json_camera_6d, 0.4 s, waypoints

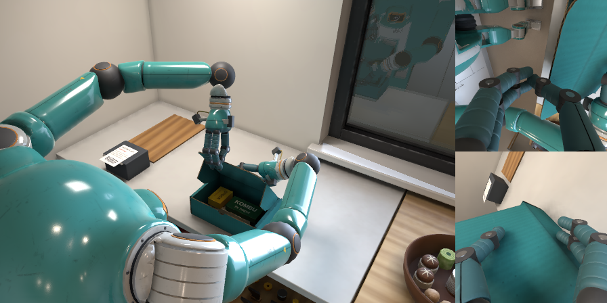R 50 81 1203, -72 18 67, 67 45 60, 76, tips 0 -48 146, 12 45 146, -12 46 147. L -27 33 1021, -5 99 13, 52 -8 85, 0, tips 0 3 145, 12 -5 146, -12 -5 146. Base. Camera 847, 1 -83 -56
{"right": {"position": [0.050, 0.081, 1.203], "rotation": [0.194, -0.877, 0.441, 0.667, 0.447, 0.596], "gripper": 0.076, "thumb": [0.000, -0.048, 0.146], "index": [0.012, 0.045, 0.146], "middle": [-0.012, 0.046, 0.147]}, "left": {"position": [-0.027, 0.033, 1.021], "rotation": [-0.856, -0.110, 0.506, 0.515, -0.084, 0.853], "gripper": 0.000, "thumb": [0.000, 0.003, 0.145], "index": [0.012, -0.005, 0.146], "middle": [-0.012, -0.005, 0.146]}, "base": [0.000, 0.000, 0.000]}

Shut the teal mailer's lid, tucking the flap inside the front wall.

{"right": {"position": [0.050, 0.080, 1.203], "rotation": [0.193, -0.877, 0.441, 0.667, 0.446, 0.596], "gripper": 0.076, "thumb": [0.000, -0.047, 0.146], "index": [0.012, 0.046, 0.146], "middle": [-0.012, 0.047, 0.146]}, "left": {"position": [-0.038, 0.063, 1.030], "rotation": [-0.828, -0.124, 0.547, 0.556, -0.306, 0.773], "gripper": 0.000, "thumb": [0.000, 0.003, 0.144], "index": [0.012, -0.005, 0.145], "middle": [-0.012, -0.003, 0.145]}, "base": [0.000, 0.000, 0.000]}
